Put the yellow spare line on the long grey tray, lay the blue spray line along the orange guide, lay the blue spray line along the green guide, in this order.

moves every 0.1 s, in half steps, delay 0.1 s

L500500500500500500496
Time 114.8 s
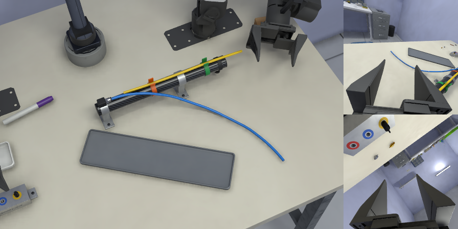C559 R406743348559540430579456542075 L549745430484527405401498517075

L493488500501504498500
L479468499505508496493
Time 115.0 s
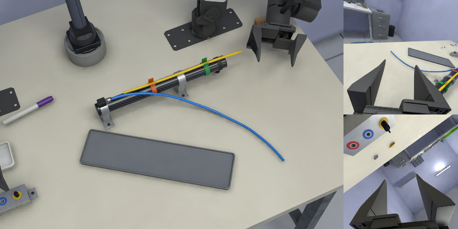C559 R406743348559540430579456542075 L549745430484527405401498517071

L461452500510516492500
L443440501514526485495
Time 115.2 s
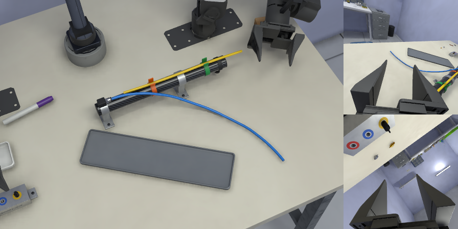C559 R406743348559540430579456542075 L549745429483527405401498517066

L426442500518536481500
L409460500523546481496
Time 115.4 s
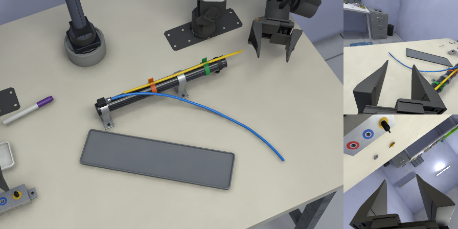C559 R406743348559540430579456542075 L547740429481530407402502521061

L398476500527550481500
L395488500530554481496
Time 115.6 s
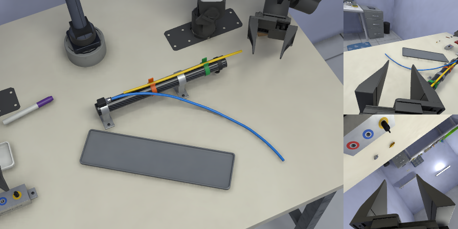C559 R406743348559540430579456542075 L542737429475534410404506529057

L396496503532554477500
L402498504533554476496
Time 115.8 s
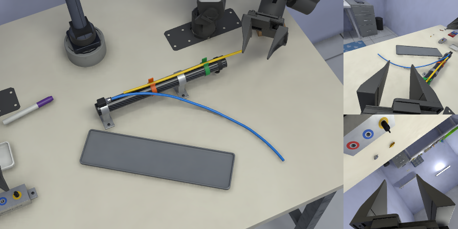C559 R406743348559540430579456542075 L535736428466540415409508540053

L404502505533554476500
L404502508533552476496
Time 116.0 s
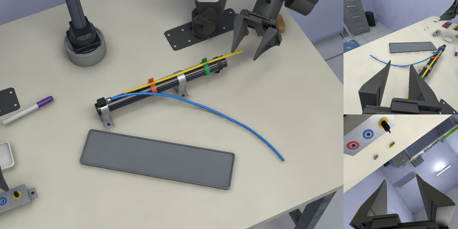C559 R406743348559540430579456542075 L528735428459547422415511551049

L406504509533550476500
L408504510533548476496
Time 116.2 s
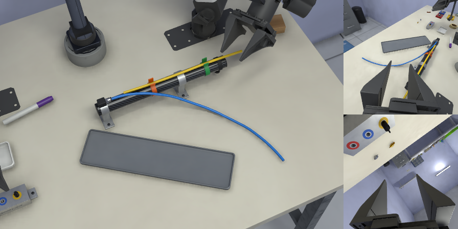C559 R406743348559540430579456542075 L522735428452553430423512562045

L412504511534546474500
L416504508534544474496
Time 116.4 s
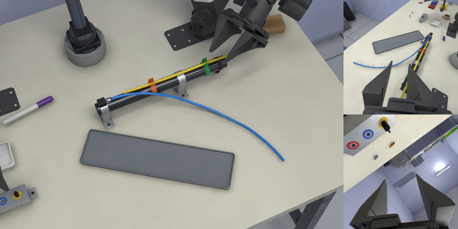C559 R406743348559540430579456542075 L515735428447560440432513572041

L420508506535542472500
L424512506535540472494
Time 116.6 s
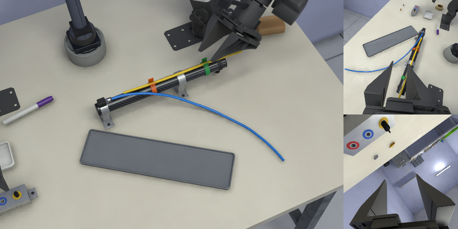C559 R406743348559540430579456542075 L508735428444566450442512581037

L432526501531534472500
L443544494524522475497
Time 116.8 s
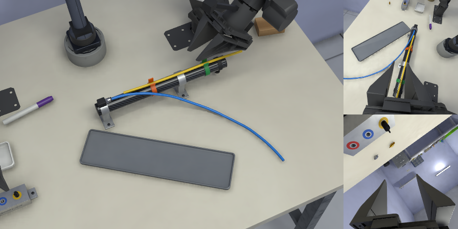C559 R406743348559540430579456542075 L502736429442571462453509588031

L459560487517510480500
L472568481
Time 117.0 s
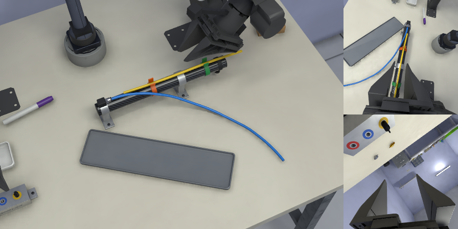C559 R406743348559540430579456542075 L497737430441575469460506591028

L485566482
L496552484
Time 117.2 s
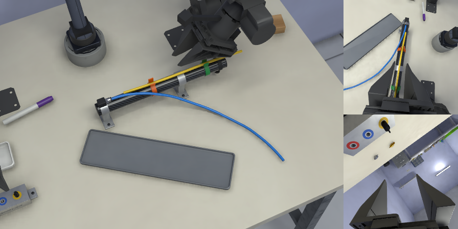C559 R406743348559540430579456542075 L494741429443578474463504593028

hold
hold
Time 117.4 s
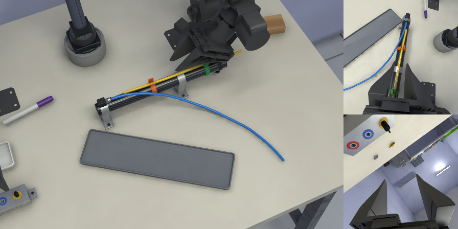C559 R406743348559540430579456542075 L493745429444579475462502592028

L503512490
L497528493500498496500
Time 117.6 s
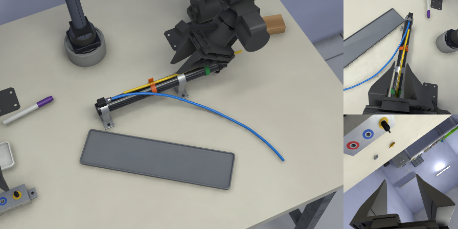C559 R406743348559540430579456542075 L493745428445579473461504592028

L489546496502500497500
L484560495
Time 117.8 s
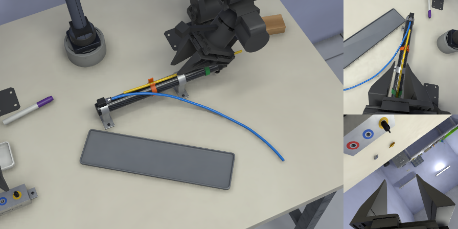C559 R406743348559540430579456542075 L493746427445579473461504592028

L485568491504500498500
L488562488
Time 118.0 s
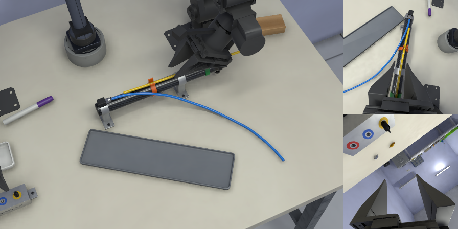C559 R406743348559540430579456542075 L492750428445579474462503592028

L493552484
L498538485
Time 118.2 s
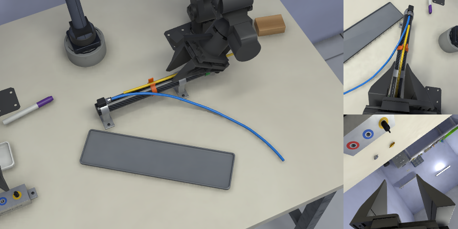C559 R406743348559540430579456542075 L490754428444580476462501592028

hold
hold
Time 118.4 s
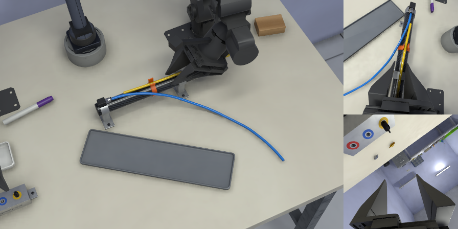C559 R406743348559540430579456542075 L490755427445580476462502592028

L501516491498498496478
hold
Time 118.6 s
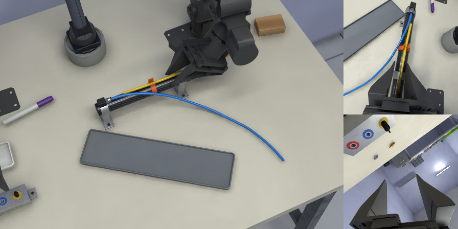C559 R406743348559540430579456542075 L490755427445580476461501592027

hold
hold
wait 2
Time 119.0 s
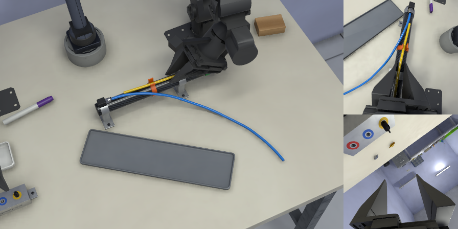C559 R406743348559540430579456542075 L490755428444580477461500592020

L504508486
L505508487493498491518
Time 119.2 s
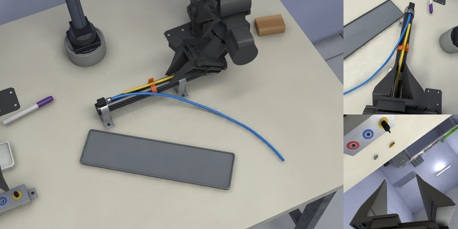C559 R406743348559540430579456542075 L489754428443579476461500592007

L504504489491498492500
L505500491
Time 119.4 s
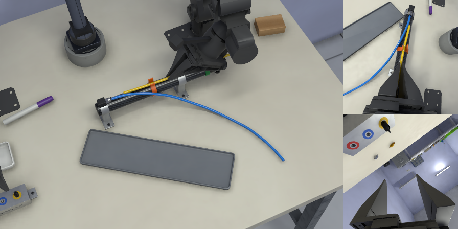C559 R406743348559540430579456542075 L489754428443579476461500592005

hold
hold
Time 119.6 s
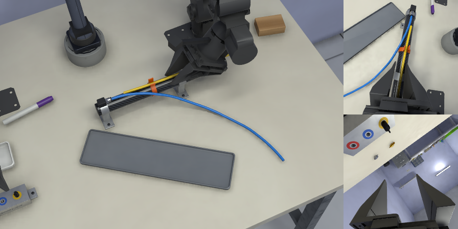C559 R406743348559540430579456542075 L490754426445579474461503592025

hold
hold
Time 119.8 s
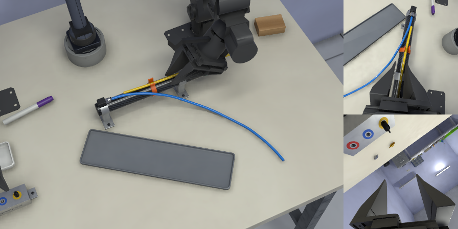C559 R406743348559540430579456542075 L490754426445579472461505592025

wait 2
L493504508499504497500
L486504512499508497481
hold
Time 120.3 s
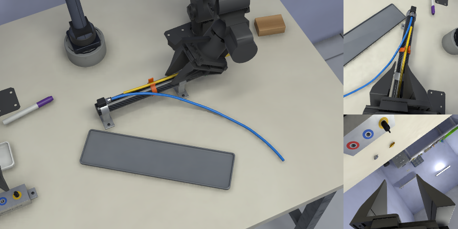C559 R406743348559540430579456542075 L490754426445579472461505592025

L490504506498508496500
hold
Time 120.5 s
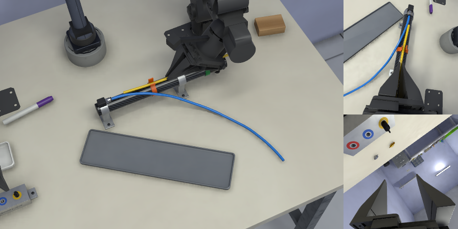C559 R406743348559540430579456542075 L489754428445580475462503593005

hold
L493500500497506498497
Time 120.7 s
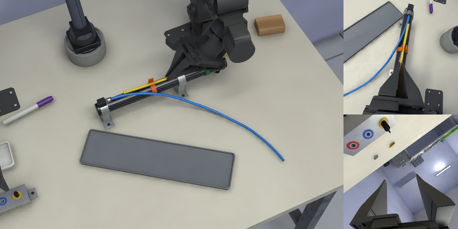C559 R406743348559540430579456542075 L489754428445580475462503593005

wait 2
L491476499497506498504
L489448498
L488418493497508498500
